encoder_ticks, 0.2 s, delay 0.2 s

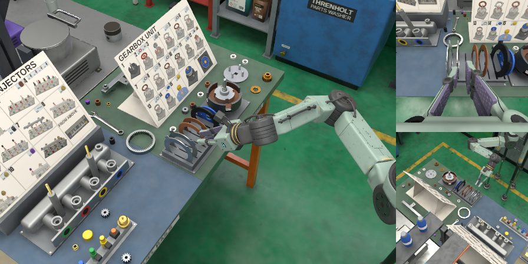R joints 48 87 -68 121 51 -92 -115, 805 66 131, 76 -1 -64, -2 -100 0, 15. Torso joints 608. Base. Camera 378 768 1143, 35 -54 -77, -85 -53 -1
2593,3039,1271,3425,2632,1001,743,15,608,0,0,2048

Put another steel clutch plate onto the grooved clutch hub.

2560,3028,1234,3374,2597,1031,738,15,608,0,0,2048
